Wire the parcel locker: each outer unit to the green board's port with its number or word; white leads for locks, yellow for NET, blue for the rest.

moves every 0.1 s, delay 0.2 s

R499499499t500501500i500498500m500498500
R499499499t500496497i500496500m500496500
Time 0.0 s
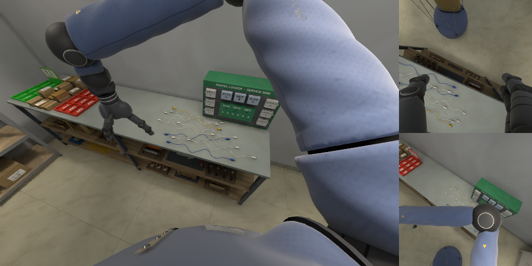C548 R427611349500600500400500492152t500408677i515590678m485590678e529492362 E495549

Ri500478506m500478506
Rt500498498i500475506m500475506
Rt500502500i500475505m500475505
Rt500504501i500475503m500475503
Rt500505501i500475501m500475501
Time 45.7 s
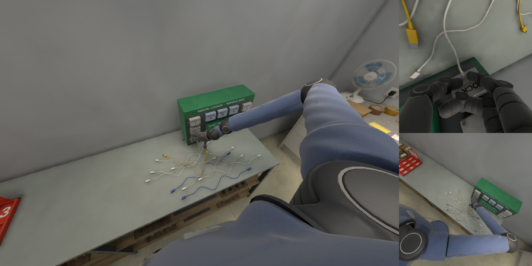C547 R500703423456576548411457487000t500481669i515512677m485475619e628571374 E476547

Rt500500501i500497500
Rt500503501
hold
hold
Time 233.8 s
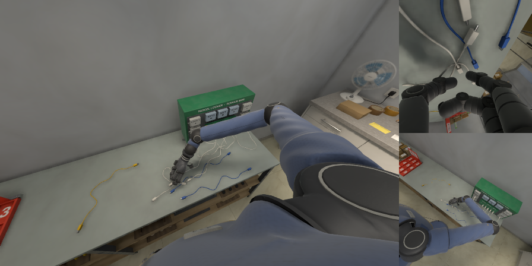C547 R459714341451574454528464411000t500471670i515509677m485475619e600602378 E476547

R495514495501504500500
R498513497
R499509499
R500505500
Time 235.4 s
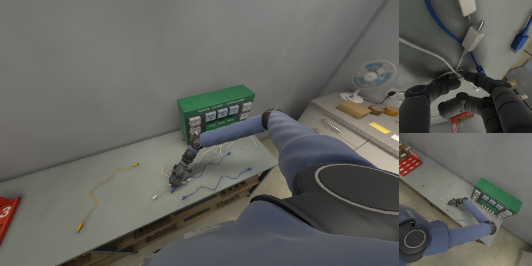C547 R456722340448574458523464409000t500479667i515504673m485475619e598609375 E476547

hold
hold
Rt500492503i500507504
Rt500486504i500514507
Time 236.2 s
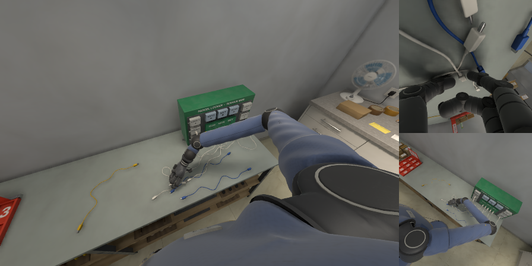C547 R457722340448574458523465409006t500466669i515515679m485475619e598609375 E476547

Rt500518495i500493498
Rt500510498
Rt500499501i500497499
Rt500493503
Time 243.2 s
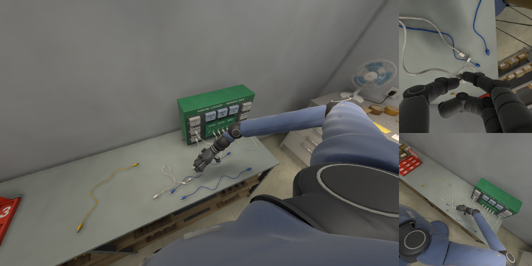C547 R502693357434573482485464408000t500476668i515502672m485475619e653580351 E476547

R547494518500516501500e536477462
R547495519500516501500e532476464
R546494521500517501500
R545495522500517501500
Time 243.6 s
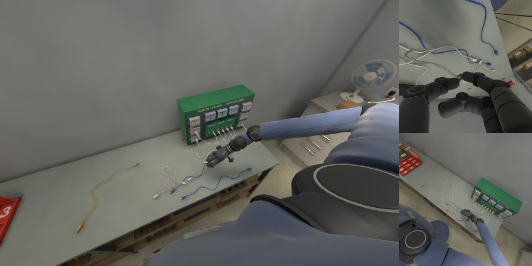C547 R522691366431572498464463414000t500476668i515502672m485475619e668570336 E476547

R544494523500516501500
R544494524500516501500
R543494525500516500500
R541494526500517500500
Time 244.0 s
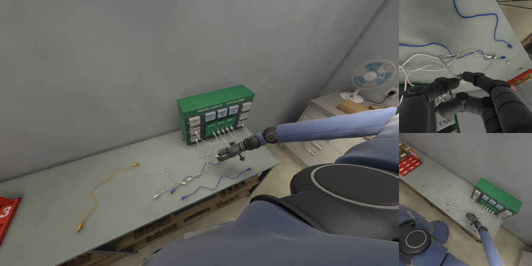C547 R539689375431571512447462424000t500476668i515502672m485475619e675563326 E476547

R540494528500517501500
R540494529500517501500
R539493530501516500500
R539493531501516500500
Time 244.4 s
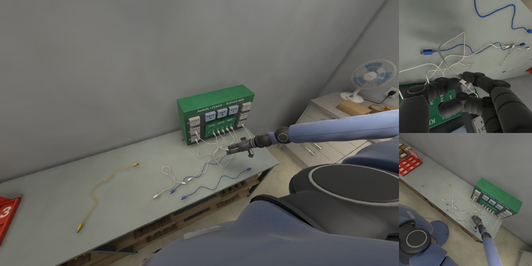C546 R557687388435571528431461439000t500476668i515502672m485475619e681555317 E476547

R538493532500517501500
R536492533500517501500
R535493534500517500500
R535493534500517500500
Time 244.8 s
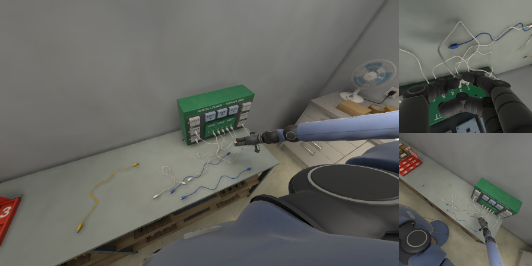C546 R575684404444570544418460460000t500476668i515502672m485475619e683550311 E476547

R535493534501517500500
R534492535501516500500
R534493536500516500500
R532493536500517501500
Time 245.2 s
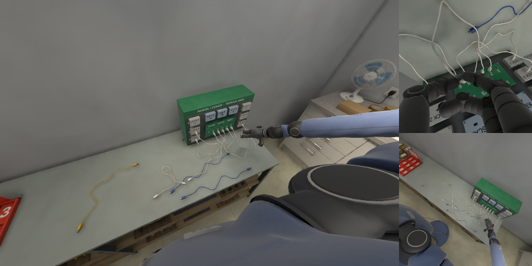C547 R591682420456570556411460480000t500476668i515502672m485475619e684548310 E476547

R529494537500517501500
R526495540501516500500
R518497542500514500500
R509498542500512500500
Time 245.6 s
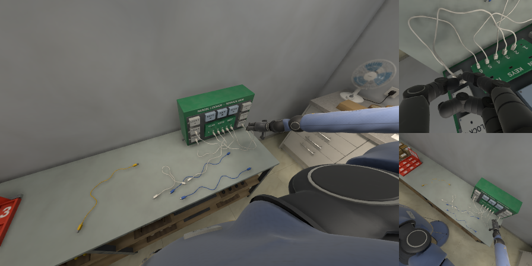C546 R604680437469570565409458502000t500476668i515502672m485475619e683550313 E476547

R500499539500509499500
R494500532500506499500
R492499523
R494499514
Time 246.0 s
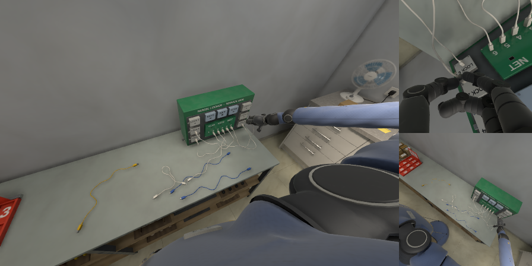C547 R606681453478570568410458514000t500476668i515502672m485475619e678557321 E476547

R495498506
hold
hold
hold
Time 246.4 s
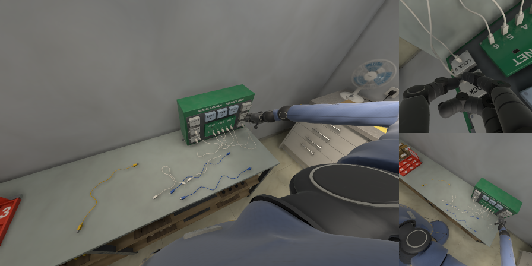C547 R605681457479570568410458515000t500476668i515502672m485475619e677559324 E476547

hold
R498498502501500500500
R497498505
R495498508
R494497509501499500500
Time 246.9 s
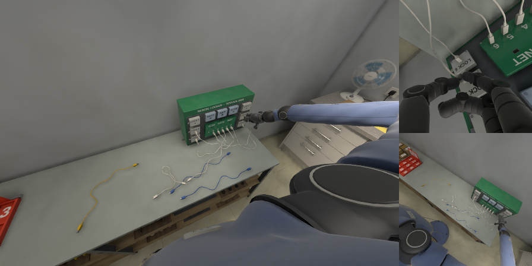C547 R604681458479570569410458514000t500476668i515502672m485475619e676560325 E476547

R494498508
R496498506
R497498505
R497498504
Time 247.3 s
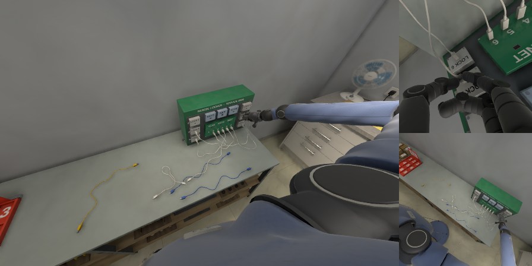C547 R602681462478569569410458513000t500476668i515502672m485475619e675562327 E476547

R497498502
R498498502t500509499
Rt500514496
Rt500518493
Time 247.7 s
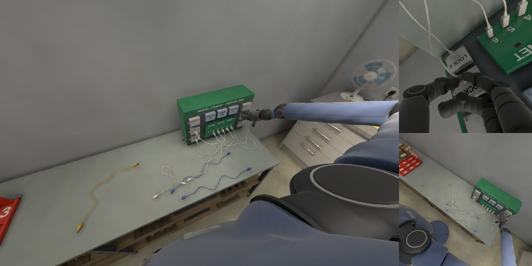C547 R602681464478569569410458513000t500476668i515501672m485475619e674562328 E476547

Rt500520492
Rt500520492
Rt500520491
hold
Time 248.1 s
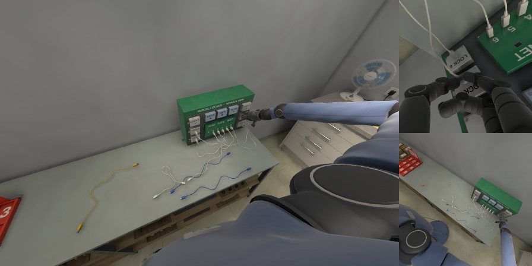C547 R602681464478569569410458513000t500478669i515503672m485475619e674562328 E476547

Rt500503501
R497497502t500517498
Rt500522495
Rt500526490
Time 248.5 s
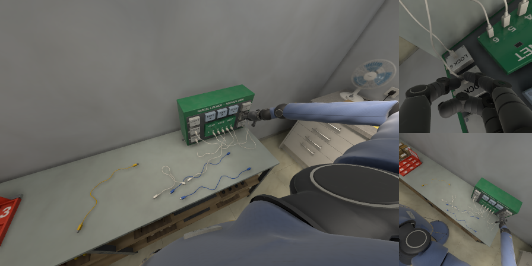C547 R602681464478569569410459513000t500478670i515503672m485475619e674562328 E476547

Rt500527489
Rt500527489
Rt500526488
hold
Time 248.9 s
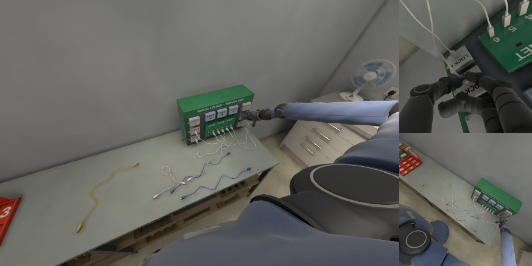C546 R602681464479569569410459514000t500483671i515508674m485475619e674562328 E476547

hold
hold
R496498502501498501500
R498499503501497501500
R499499503501496501500
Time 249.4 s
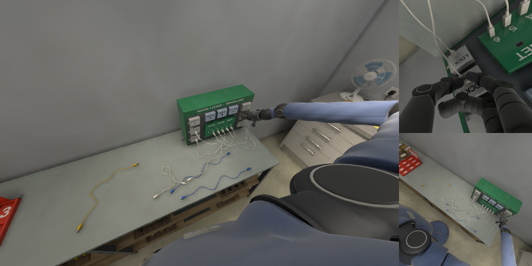C546 R602681464478569569410459513000t500485671i515510675m485475619e674562328 E476547

R499499504501496501500
R497500505
R496500505
R495500506
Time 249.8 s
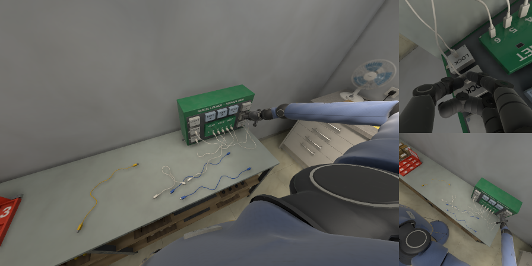C546 R603682465475569568410458509000t500486671i515510675m485475619e674562328 E476547

R495500507
hold
hold
R496499504
R497499502
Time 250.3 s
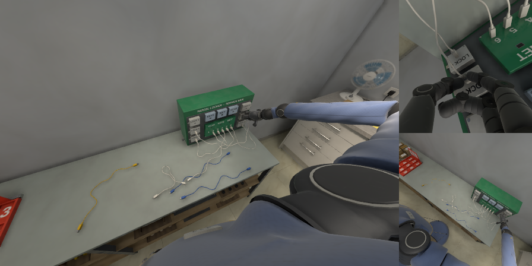C546 R603682466474569568410458509000t500486671i515511675m485475619e674563329 E476547

R499499500
R499498498
R499498498
hold
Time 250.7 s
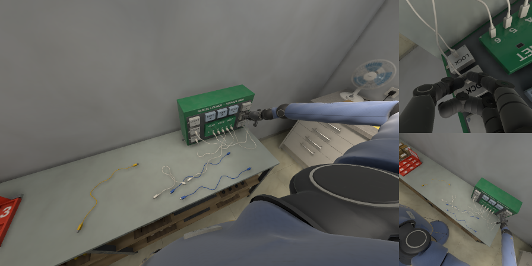C546 R603682465474569568410458509000t500487671i515511675m485475619e674562328 E476547

hold
Rt500482502i500507501
Rt500487499i500510503
Rt500487499i500513504
Rt500487498i500507503
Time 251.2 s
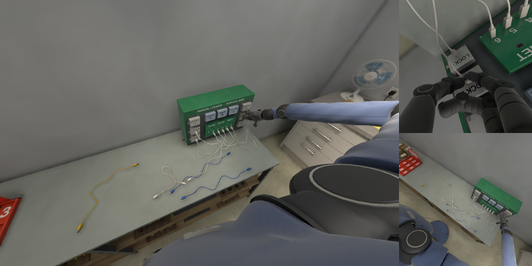C547 R603682464474569568410458508000t500482671i515512675m485475619e675562327 E476547

Rt500494499i500498501
Rt500499500i500493500
Rt500503500
R499498499t500503500i500496499
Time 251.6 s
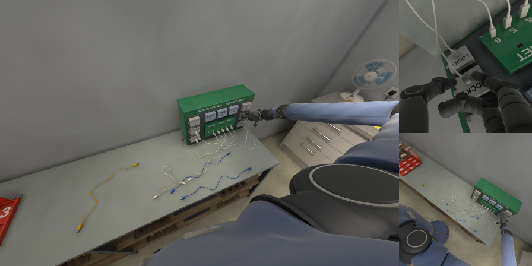C547 R603682464474569568410458509007t500468670i515520679m485475619e675562327 E476547

hold
hold
hold
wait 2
R499497498
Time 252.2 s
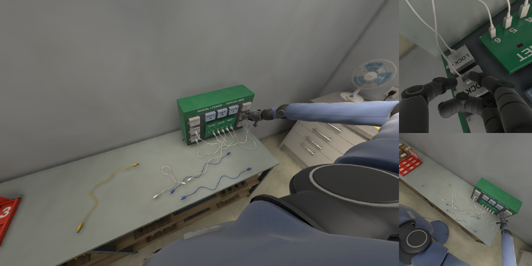C547 R603682464474568568410458509001t500472670i515515678m485475619e675562327 E476547

hold
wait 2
R502493495
R504488489
R508480481500499500500
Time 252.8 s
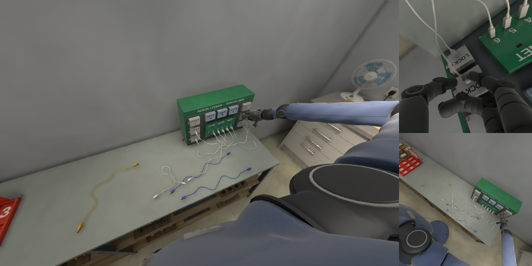C547 R603681464474569568410458508001t500472670i515515678m485475619e675561326 E476547

R509474474500498500500
R507471467500496500500
R500473462500493500500
R490481460500489499500
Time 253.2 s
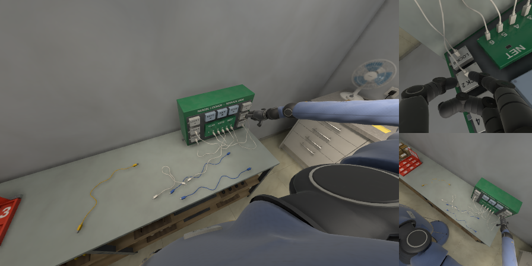C547 R607673456473568568410458507001t500472670i515515678m485475619e679556320 E476547

R479489460500487499500
R468498462500486500500
R462503464500485500500
R458506465500485499500
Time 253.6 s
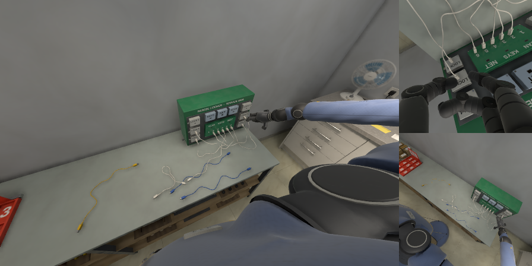C546 R599666438462569562409459491001t500472670i515515678m485475619e684546310 E476547

R456506465500485499500
R455507466500485500500
R455508467500485500500
R456508468500485500500
